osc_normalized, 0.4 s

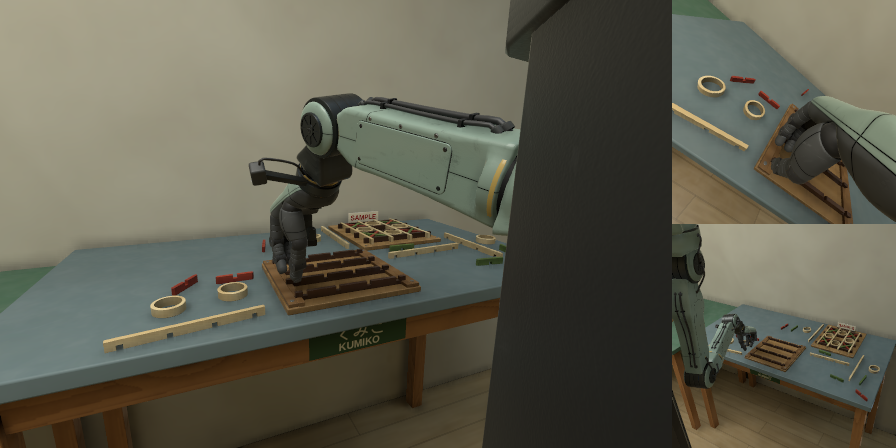R 358 325 79, 3 2 -100, 80 59 3, 21, tips 20 36 148, 30 76 150, 8 76 150, -13 49 80. Base. Camera -163 153 278, 96 18 -22, 18 -98 0

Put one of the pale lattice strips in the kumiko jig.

[-0.386, 0.519, -0.022, -0.018, 0.023, 0.063, 0.63, 0.000, 0.000, 0.000, 0.000, 0.000, 0.000, 0.000, 0.000, 0.000, 0.000, 0.000, 0.000, 0.000, 0.000, 0.000]
